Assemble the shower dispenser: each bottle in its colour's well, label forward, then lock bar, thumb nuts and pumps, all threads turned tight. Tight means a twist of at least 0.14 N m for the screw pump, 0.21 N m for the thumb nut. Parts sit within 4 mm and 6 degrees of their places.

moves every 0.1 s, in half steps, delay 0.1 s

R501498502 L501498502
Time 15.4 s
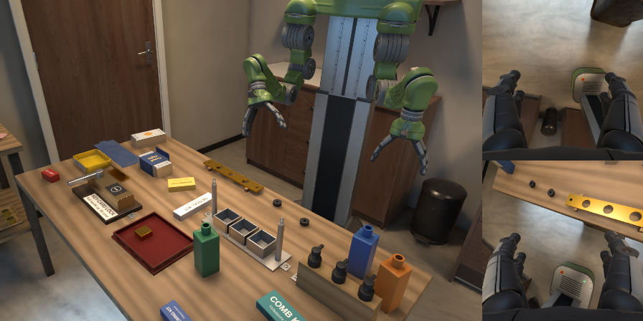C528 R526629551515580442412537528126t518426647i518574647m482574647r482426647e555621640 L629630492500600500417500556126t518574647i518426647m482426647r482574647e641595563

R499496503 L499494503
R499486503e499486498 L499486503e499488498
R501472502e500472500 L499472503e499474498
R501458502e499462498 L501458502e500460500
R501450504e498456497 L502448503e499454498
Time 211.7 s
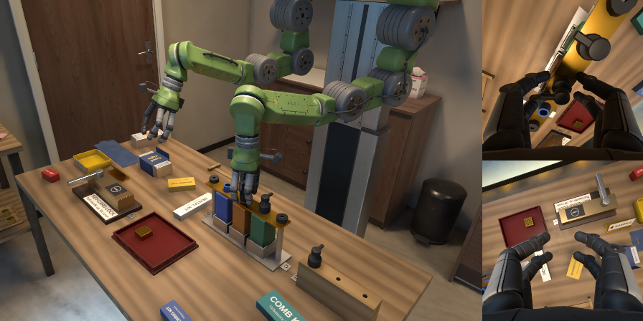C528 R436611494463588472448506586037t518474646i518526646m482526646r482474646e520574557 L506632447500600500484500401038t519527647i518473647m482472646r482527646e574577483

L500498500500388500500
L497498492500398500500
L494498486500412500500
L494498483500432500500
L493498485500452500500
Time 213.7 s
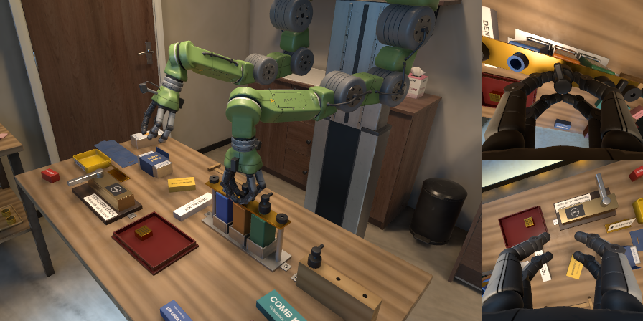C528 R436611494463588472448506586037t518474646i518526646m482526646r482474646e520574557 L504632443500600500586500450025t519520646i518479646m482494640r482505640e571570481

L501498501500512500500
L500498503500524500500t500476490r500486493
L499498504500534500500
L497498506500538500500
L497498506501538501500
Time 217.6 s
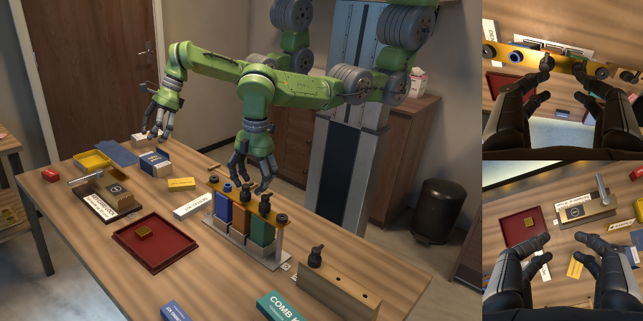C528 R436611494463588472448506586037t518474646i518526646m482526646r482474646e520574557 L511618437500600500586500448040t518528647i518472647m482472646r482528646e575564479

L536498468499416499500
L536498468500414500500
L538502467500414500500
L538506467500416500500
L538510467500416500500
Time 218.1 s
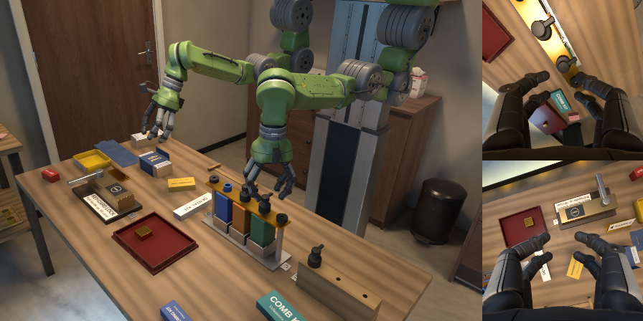C528 R436611494463588472448506586037t518474646i518526646m482526646r482474646e520574557 L521618427500600500597500526040t518528647i518472647m482472646r482528646e580560477

L536514468500414500500
L538514470499414499500
L538514470499416499500
L536514468499416501500
L538516467500414500500
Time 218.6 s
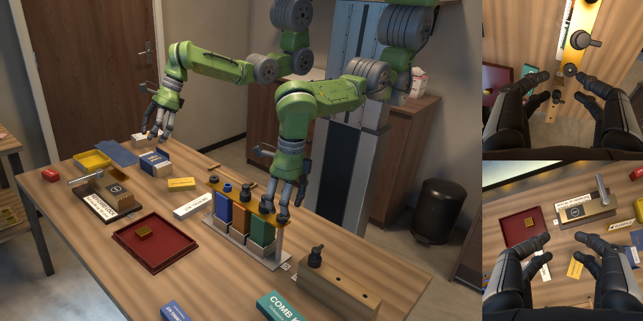C528 R436611494463588472448506586037t518474646i518526646m482526646r482474646e520574557 L530622418500600500548500588040t518528647i518472647m482472646r482528646e584559474

L538516467500414500500
L538518467499416499500
L541522464499420499500
L542524463499430501500
L541526467499454501500
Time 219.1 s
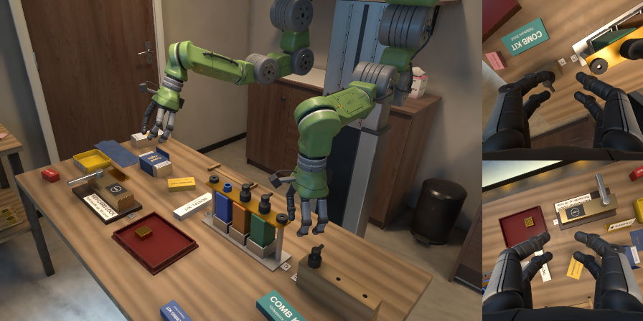C528 R436611494463588472448506586037t518474646i518526646m482526646r482474646e520574557 L542628407500600501465500594040t518528647i518472647m482472646r482528646e588561469

L535522473499476499500
L521512484
hold
hold
hold
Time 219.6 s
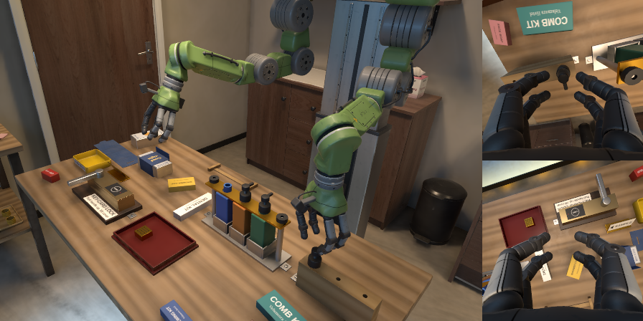C528 R436611494463588472448506586037t518474646i518526646m482526646r482474646e520574557 L547632402501600500450500587040t518528647i518472647m482472646r482528646e589562467

hold
hold
L500498503
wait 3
L501514501t500495500i500505500m500504500r500496500
L501532501500498503500
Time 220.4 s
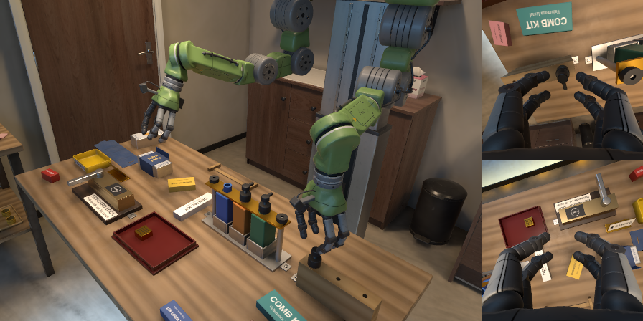C528 R436611494463588472448506586037t518474646i518526646m482526646r482474646e520574557 L547632402501600500450500587040t518528647i518472647m482472646r482528646e589562467

L501546501t500495500i500505500m500504500r500496500
L501554501t500495500i500505500m500504500r500496500
L501550501t500495500i500505500m500504500r500496500
L500538503t500495500i500505500m500504500r500496500
L503520503t500495500i500505500m500504500r500496500
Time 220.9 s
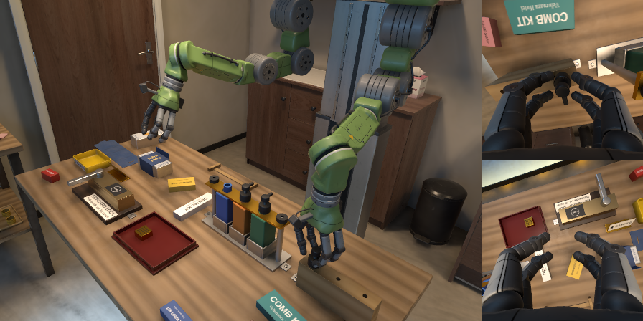C528 R436611494463588472448506586037t518474646i518526646m482526646r482474646e520574557 L547644402500600501450499586024t518520646i518479647m482478646r482522646e589567466

Lt500495500i500505500m500504500r500496500
Lt500495500i500505500m500504500r500496500
L500498503t500495500i500505500m500504500r500496500
Lt500495500i500505500m500504500r500496500
Lt500495500i500505500m500504500r500496500
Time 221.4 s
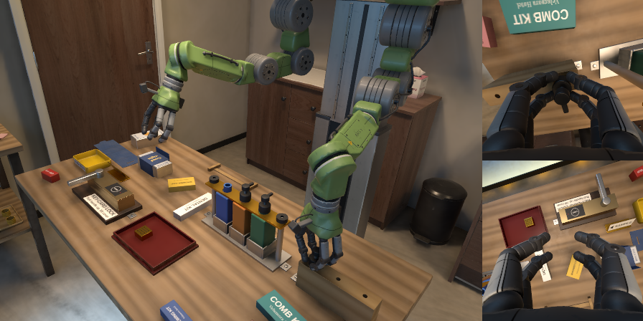C528 R436611494463588472448506586037t518474646i518526646m482526646r482474646e520574557 L547647403500600500450500586010t518512647i518486647m482483646r482517646e589569466

Lt500495500i500505500m500499500r500496500
Lt500494500i500506500r500501500
Lt500497499i500505498m500505499r500496499
Lt500493496i500512494m500513496r500489496
L501496501t500491494i500514492m500516494r500486494
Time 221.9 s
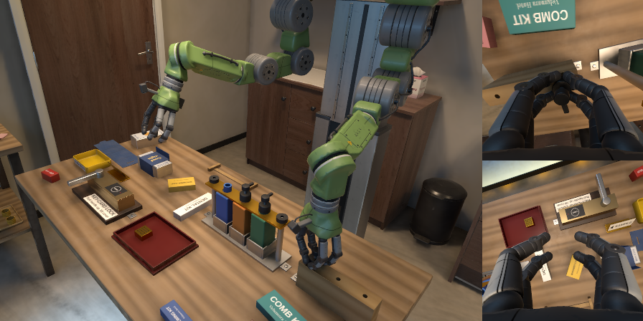C528 R436611494463588472448506586037t518474646i518526646m482526646r482474646e520574557 L547647403500600500450500586001t518507648i518490648m482483647r482514646e589569466

L501480501
L501456501
L501430501
L503410503t499493497
L499400507501502499500t499492496i500513494m500515494r500486494
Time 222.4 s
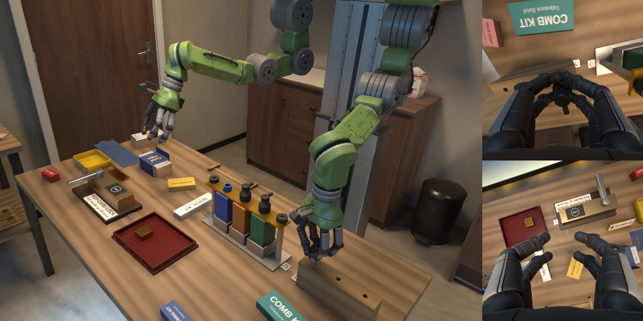C528 R436611494463588472448506586037t518474646i518526646m482526646r482474646e520574557 L547638402499600500450500586000t519506645i518492645m482487646r482513646e590565467

L492400514t499490495i500515493m500517493r500484493
L472412531501500499500t499489495i500517492m500518492r500482492
L453426552
L441440566501498499500
L437448570t499489494
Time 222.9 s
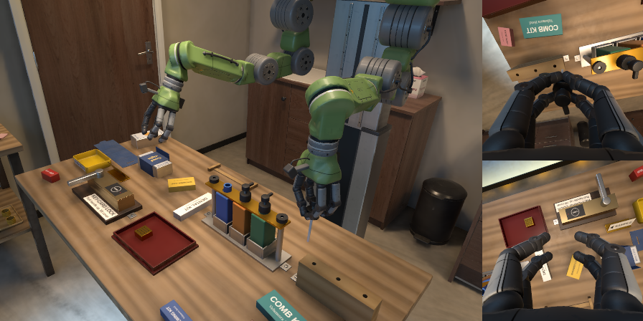C528 R436611494463588472448505586037t518474646i518526646m482526646r482474646e520574557 L539613410500600500450500587000t519505646i518493645m482487646r482512646e587555472

L436452572500498500500
L436452572
L436458572t499491496i500514494m500515494r500485494
L433464574t499490495i500516492m500517493r500483493
L432478576503498500500t499491496i500514493m500515494r500485494
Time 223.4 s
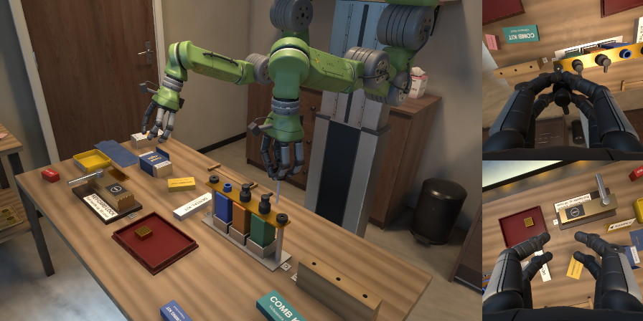C528 R436611494463588472448506586037t518474646i518526646m482526646r482474646e520574557 L523601428500600499449501586000t519505645i518493645m482487646r482512646e582552477

L430490577t499493497i500511495m500512495r500488495
L430500577500498500500
L432508576
L436522572501498501500
L444532563t499491496i500513494m500514494r500486494
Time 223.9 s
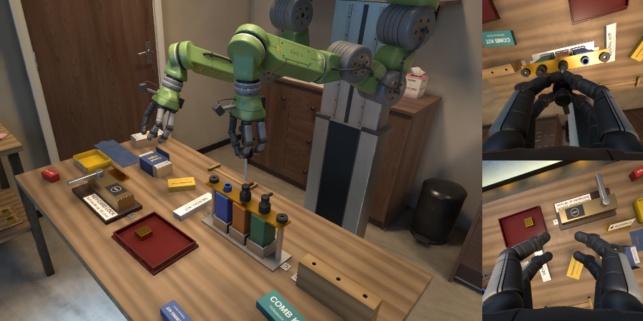C528 R436611494463588472448506586037t518474646i518526646m482526646r482474646e520574557 L504600448501600500448501585000t519506646i518493646m482487646r482513646e571550483

L460534547t499490495i500515493m500516493r500484493
L476528530t499489494i500517491m500518492r500482492
L492516514
Lt499493497i500511495m500512495r500488495
L503498500
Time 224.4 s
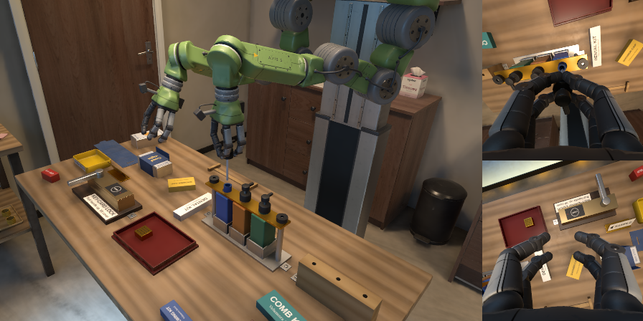C528 R436611494463588472448506586037t518474646i518526646m482526646r482474646e520574557 L494607459501600500447500585000t519505645i518493645m482488646r482512646e565553487

L503498500
hold
hold
L504498499
hold
L504498499
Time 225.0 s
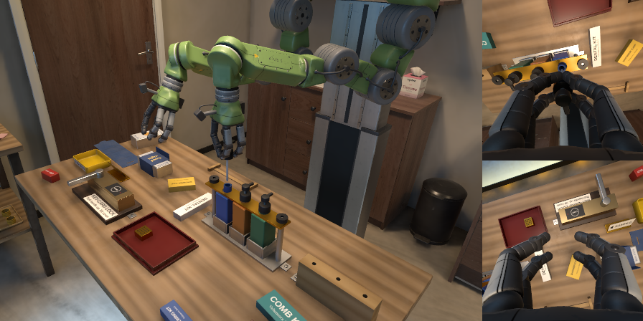C528 R436611494463588472448506586037t518474646i518526646m482526646r482474646e520574557 L494607459500600500447500585000t519505646i518493645m482488646r482513646e565553487

hold
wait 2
L504518501499500501500
L504538501
L506552500
L504556499
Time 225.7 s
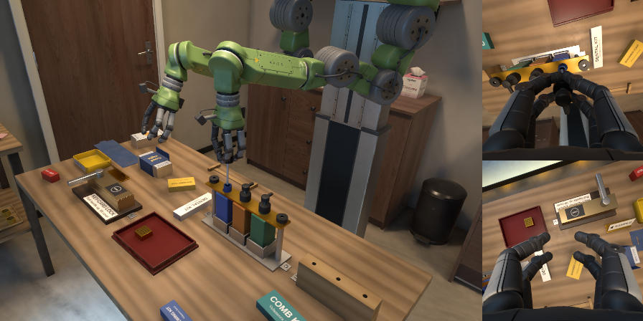C528 R436611494463588472448506586037t518474646i518526646m482526646r482474646e520574557 L494612459500600500447500585000t519505646i518493645m482488646r482513646e566555487

L504560499
L503556500
L501546501
L504536501
L504526501
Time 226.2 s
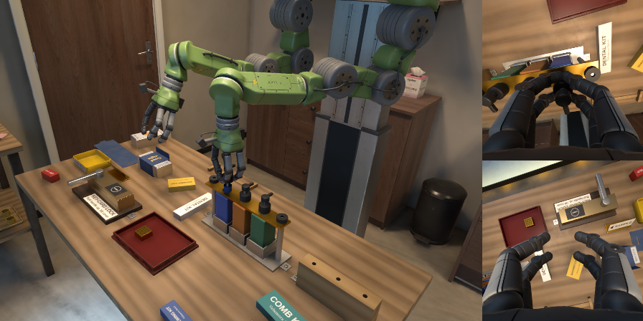C528 R436611494463588472448506586037t518474646i518526646m482526646r482474646e520574557 L494627459500600500447500585000t519505646i518493645m482488646r482513646e566563487

L503516500
L503506500
Lt499493496i500512494m500513495r500487495
Lt499491495i500514493m500514494r500485494
Lt499490495i500516492m500516493r500483493
